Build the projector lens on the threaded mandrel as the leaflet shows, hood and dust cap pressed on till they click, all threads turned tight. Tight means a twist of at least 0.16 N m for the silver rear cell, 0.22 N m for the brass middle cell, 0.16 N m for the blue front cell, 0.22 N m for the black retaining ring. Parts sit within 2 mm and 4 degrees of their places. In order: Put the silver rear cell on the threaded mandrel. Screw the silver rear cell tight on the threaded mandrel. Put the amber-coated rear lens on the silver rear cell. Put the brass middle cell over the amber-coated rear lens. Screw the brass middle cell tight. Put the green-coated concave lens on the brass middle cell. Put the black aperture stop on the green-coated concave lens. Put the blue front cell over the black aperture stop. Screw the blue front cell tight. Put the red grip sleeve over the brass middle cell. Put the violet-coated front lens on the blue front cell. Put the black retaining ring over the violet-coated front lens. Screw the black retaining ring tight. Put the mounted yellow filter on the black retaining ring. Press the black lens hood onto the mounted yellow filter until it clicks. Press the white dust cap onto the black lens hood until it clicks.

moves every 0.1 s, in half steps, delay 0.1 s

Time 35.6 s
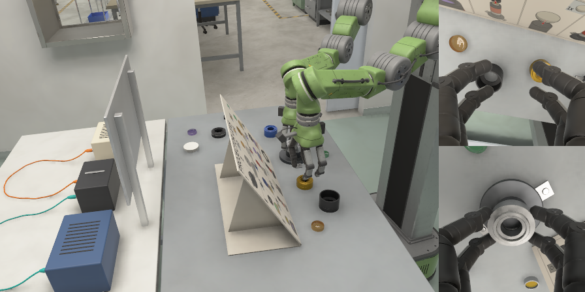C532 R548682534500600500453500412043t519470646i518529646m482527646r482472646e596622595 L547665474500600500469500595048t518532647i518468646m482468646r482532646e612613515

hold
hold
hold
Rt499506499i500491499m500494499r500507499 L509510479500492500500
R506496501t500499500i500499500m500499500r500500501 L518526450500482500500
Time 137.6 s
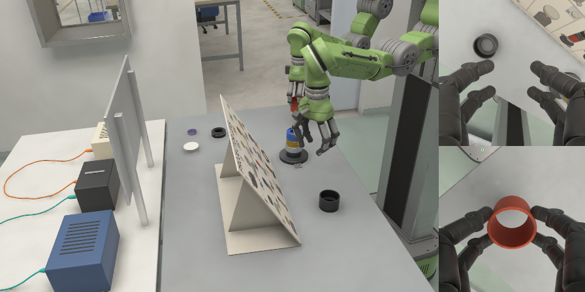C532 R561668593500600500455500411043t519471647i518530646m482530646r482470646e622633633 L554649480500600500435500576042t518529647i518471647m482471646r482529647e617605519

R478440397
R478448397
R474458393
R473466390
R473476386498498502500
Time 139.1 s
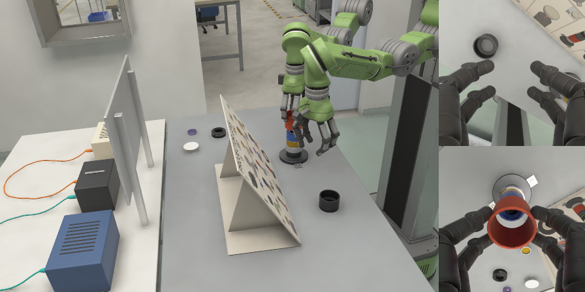C532 R548653533500600501456501410043t519471647i518530646m482530646r482470646e594614591 L554649479500600501435500576042t518529647i518471647m482471646r482529647e617605519

R501498504
hold
R501498504
R503504505
R503510507498500500500
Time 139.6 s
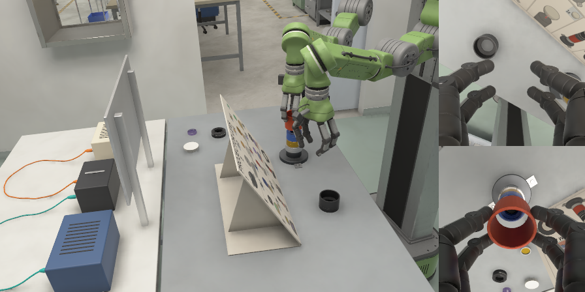C532 R548654533500600500456500410043t519471647i518530646m482530646r482470646e594614592 L554649479500600501435500576042t518529647i518471647m482471646r482529647e617605519

R501514506
R501514504
R502518502
R502526502
R502528502
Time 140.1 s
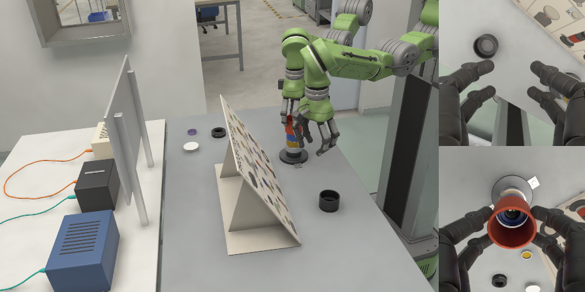C532 R548658534500600500456500410043t519471647i518530646m482530646r482470646e594616593 L554649479500600501435500576042t518529647i518471647m482471646r482529647e617605519

R502530502
R501530504
R503530505
R504528503
R502528502t499507498i500490498m500490498r500509498
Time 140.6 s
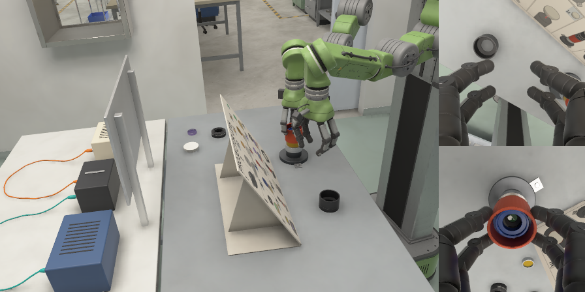C532 R548667534500600500456500410043t519471647i518530646m482530646r482471646e595619594 L554649479500600501435500576042t518529647i518471647m482471646r482529647e617605519

R501518504t500502499i500497499m500497499r500503499
R501508504t500499500i500501500m500501500r500499500
Rt500499500i500501500m500501500r500499500
Rt500498500i500502500m500501500r500498500
Rt500498500i500502500m500502500r500498500
Rt500494500i500506500m500506500r500494500
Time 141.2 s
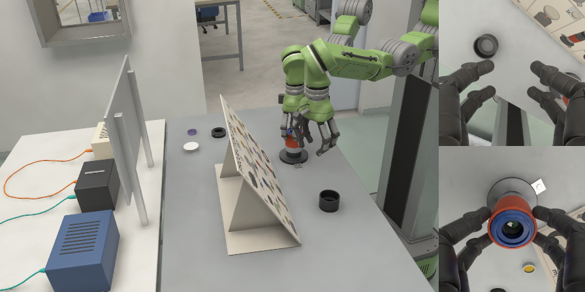C532 R548671534500600500456500410048t519468646i518532646m482532646r482468646e595621594 L554649479500600501435500576042t518529647i518471647m482471646r482529647e617605519

Rt500493500i500507500m500508500r500493500
Rm500506500
Rm500503500
hold
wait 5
R502490502
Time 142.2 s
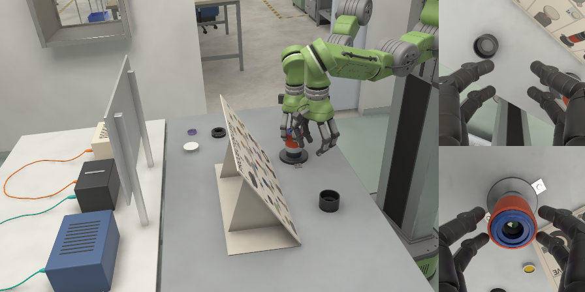C532 R548671534500600500456500410062t519461646i518539646m482539646r482461646e595621594 L554649479500600501435500576042t518529647i518471647m482471646r482529647e617605519

R502482502
R502466502
R498452510t499503500i500497500m500497500r500503500
R483446544500498500500t499505500i500495500m500495500r500505500
R467452582t500505500
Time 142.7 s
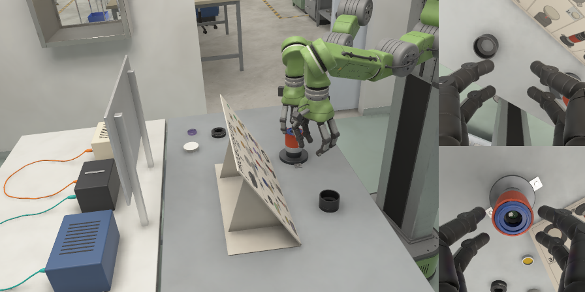C532 R548663535500600499456499410060t518462646i518538646m482538646r482463646e595619594 L554649479500600501435500576042t518529647i518471647m482471646r482529647e617605519

R461470605500498500500t500502500
R461486617502496500500t500506499i500491499m500491499r500509499
R465498622502496500500t500501500i500498500m500498500r500502500
R469504621r500499500
R475512622502498500500i500503501
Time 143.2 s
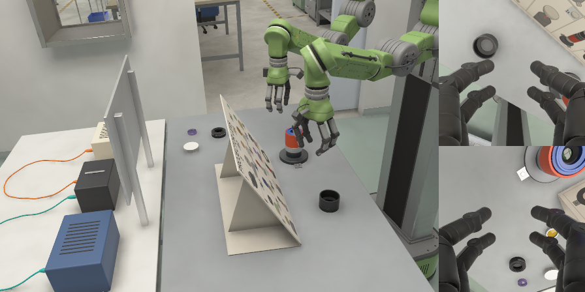C532 R537657563499600498459498409047t518468646i518531646m482531646r482470646e594621608 L553649480500600501435500576042t518529647i518471647m482471646r482529647e617605519

R478514624m500502500
R482516625502496500500
R486516625
R488516626502498498500
R491516624504498499500
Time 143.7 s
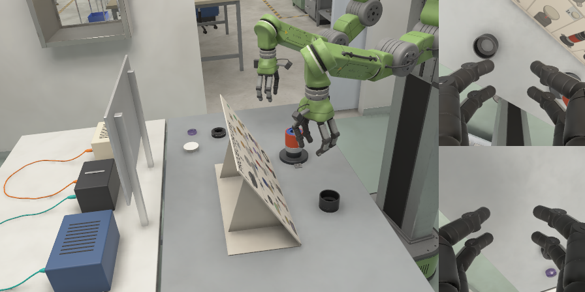C532 R532661595499600498461498408050t518467646i518533647m482533646r482467646e599626624 L554649479500600501435500576042t518529647i518471647m482471646r482529647e617605519

R491516624
R493516622502496498500
R494512604
R495510582
R497510558
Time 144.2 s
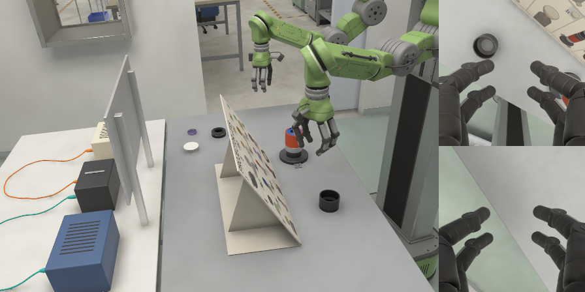C532 R529665625500600499463499407050t518467646i518533647m482533646r482467646e602627634 L554649480500600501435500576042t518529647i518471647m482471646r482529647e617605519

R498510538
R499504518
R501500504502500500500
hold
hold
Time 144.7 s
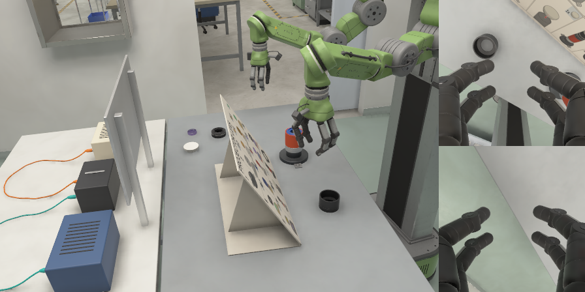C532 R529666632500600500463500407050t518467646i518533647m482533646r482467646e602628637 L554649479500600501435500576042t518529647i518471647m482471646r482529647e617605519

hold
hold
hold
R502500500
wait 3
R502494500 L502494500
R502484500e498484500 L502484500e498484500
R502474500e498474500 L502472500e498474500
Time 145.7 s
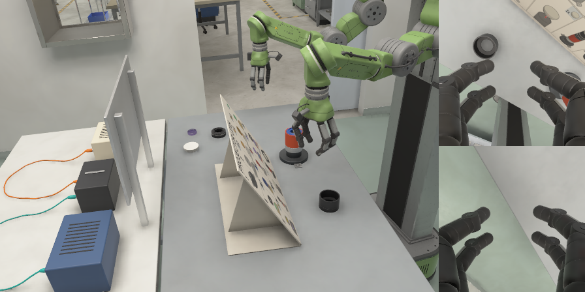C532 R529666631500600500463500407050t518467646i518533647m482533646r482467646e602628637 L554649479500600501435500576042t518529647i518471647m482471646r482529647e617605519

R502474500e498474500 L502472502e498474500
R504486503 L504486503
R502494502
hold
hold
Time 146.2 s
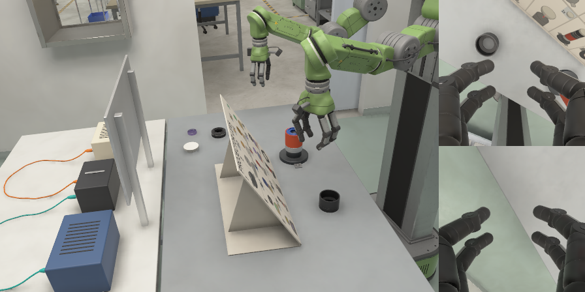C532 R529662631500600500463500407050t518467646i518533647m482533646r482467646e602623637 L554645480500600501435500576042t518529647i518471647m482471646r482529647e617600519

hold
hold
B505502507
B515505521
B527510537
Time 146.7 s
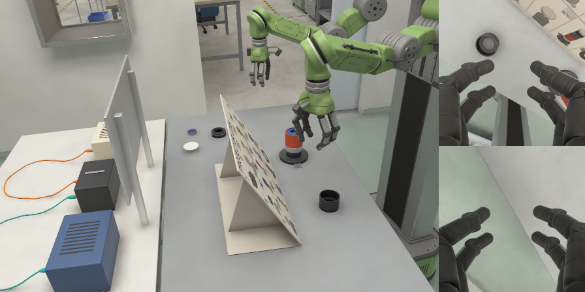C532 R528662631500600500464500407050t518467646i518533647m482533646r482467646e601623636 L554644479500600500434500575042t518529647i518471647m482471646r482529647e617600518

B536514550
L492508489 B543517559
B547518564
B547518565
B543517561
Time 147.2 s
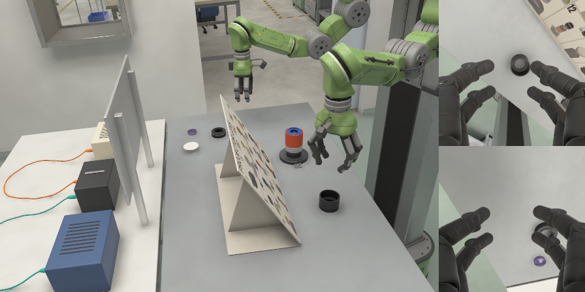C532 R507662592500600500482500402050t518467646i518533647m482533646r482467646e579623611 L561645448501600501422500562042t518529647i518471647m482471646r482529647e616600498

R511494506 B537515553
B529511541
B519507527
hold
hold
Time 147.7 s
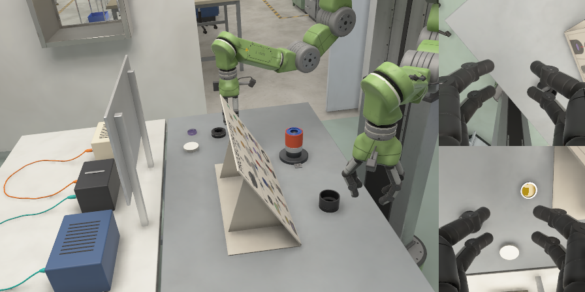C532 R496662553500600501499501400050t518467646i518533647m482534646r482467646e563623585 L574645420500600501412500547042t518529647i518471647m482471646r482529647e619600481

hold
hold
hold
hold
hold
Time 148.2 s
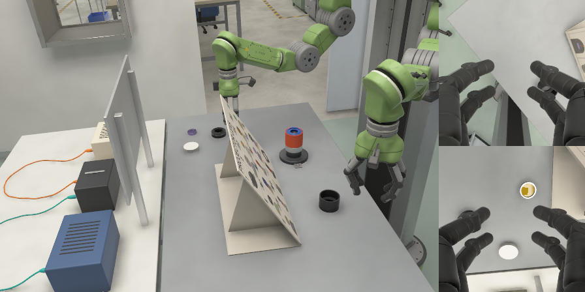C532 R496661554500600500499500400050t518467646i518533647m482534646r482467646e562623585 L574644421500600500412500547042t518529647i518471647m482471646r482529647e619600480

hold
hold
hold
R499500508
R478508521
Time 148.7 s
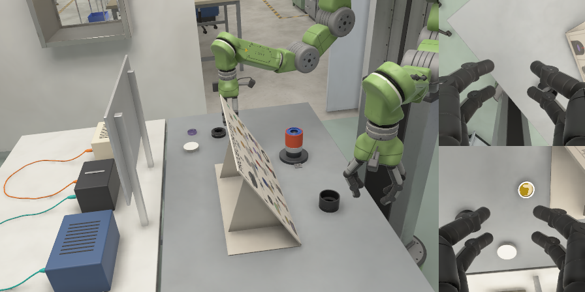C532 R496662553500600500499500400050t518467646i518533647m482534646r482467646e563623584 L574645420500600501412500547042t518529647i518471647m482471646r482529647e619600480

R454518537
R428526556
R414532569
R407534576
R407534578
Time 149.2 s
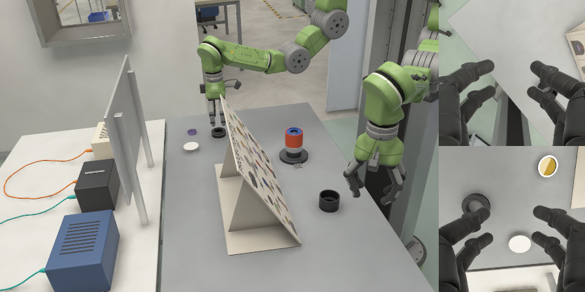C532 R482667564501600500499500400050t518467646i518533647m482534646r482467646e553623586 L574645420500600501412500547042t518529647i518471647m482471646r482529647e619600480

R407532578
R409530575
R423526563
R439520551
R458514536
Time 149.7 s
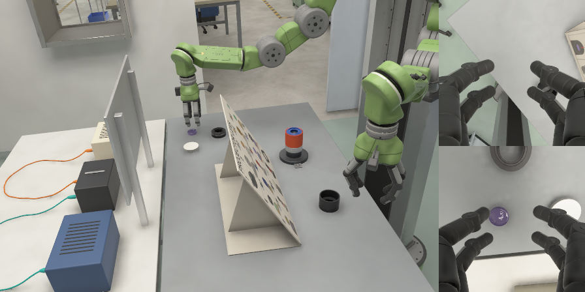C532 R458676583502600500499500400050t518467646i518533647m482534646r482467646e534617591 L574644420500600501412500547042t518529647i518471647m482471646r482529647e619600480

R474506524
R490502513
hold
hold
hold
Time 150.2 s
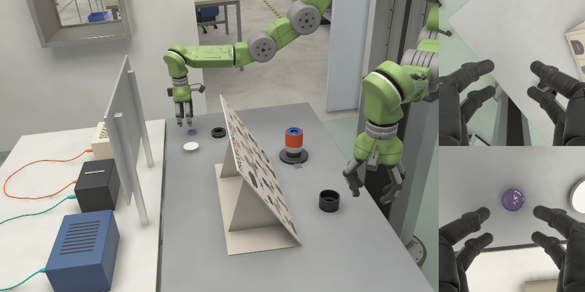C532 R451679588500600500499500400050t518467646i518533647m482534646r482467646e528613593 L574644421500600501412500547042t518529647i518471647m482471646r482529647e619600480

hold
hold
hold
R502498498
hold
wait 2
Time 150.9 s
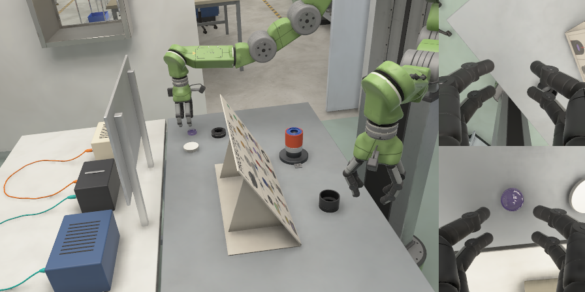C532 R451679588500600500499500400050t518467646i518533647m482534646r482467646e529613593 L574644420500600501412500547042t518529647i518471647m482471646r482529647e619600480

R502522498
R502544498
R504550499
R502540500
R504528501
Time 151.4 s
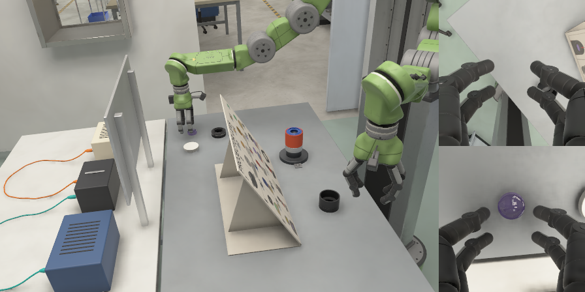C532 R451687588501600500499500400050t518467646i518533647m482534646r482467646e528613593 L574645420500600501412500547042t518529647i518471647m482471646r482529647e619600480

R502514500t500503500i500497500m500498500r500502500
R504508501t500508500i500491500m500492500r500508500
Rt500511500i500488500m500488500r500511500
R502500500t500501500i500497499m500498500r500502500
Rt500505499i500492498m500493499r500507499
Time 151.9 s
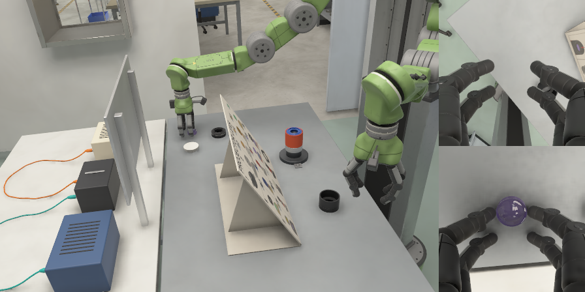C532 R451691588500600500499500400034t518475647i518525647m482525646r482474646e527614593 L574644420500600501412500547042t518529647i518471647m482471646r482529647e619600480

Rt500508497i500488496m500490497r500510497
Rt500511497i500486496m500486496r500513496
Ri500486496r500510497
Rt500510498
Rm500498500r500502500
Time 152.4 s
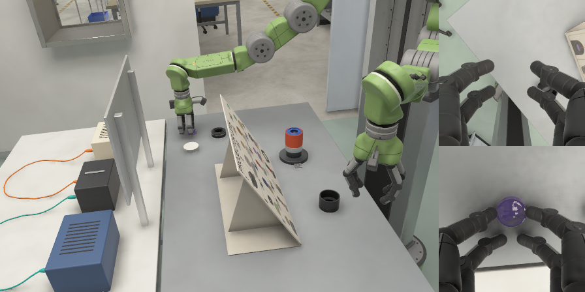C532 R451691588500600500499500400031t518476646i518524646m482513643r482487643e527613593 L574644420500600501412500547042t518529647i518471647m482471646r482529647e619600480

hold
R504494501
R504486501
R506474499
R518456491500496502500
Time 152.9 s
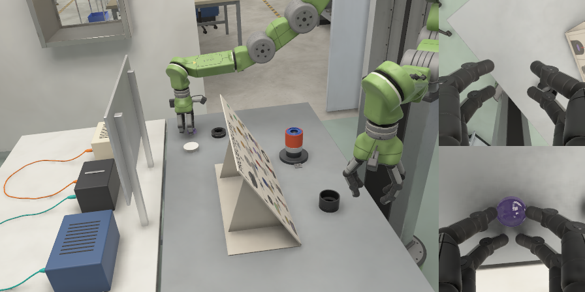C532 R451689588500600500499500400031t518476647i518524646m482512643r482488643e528614593 L574645420500600501412500547042t518529647i518471647m482471646r482529647e619600480

R536442477500492502500
R563434459500488502500
R586432445500486502500
R599436437502484502500
R604444433500484502500
